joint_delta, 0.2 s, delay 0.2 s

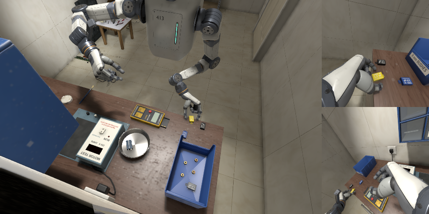R joints 31 78 -30 123 -64 42 -151, 378 -112 285, -22 79 -57, 96 27 0, 14, tips 15 27 124, 15 67 125, 6 44 74, -10 40 66, -21 39 60. L joints -22 14 -34 118 -57 -96 152, 305 223 13, 70 17 -70, 25 -97 1, 28, tips 15 -17 125, 15 -77 126, 7 -43 74, -10 -40 66, -21 -39 60. Torso joints 606. Camera 799 205 757, -55 -18 -81, -32 95 1

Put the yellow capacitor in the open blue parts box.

R501498499499498501502501t499499500i500500500m500500500r500500500l500500499 L499498503491500507506500t500500500i500500500m500500500r500500500l500500500
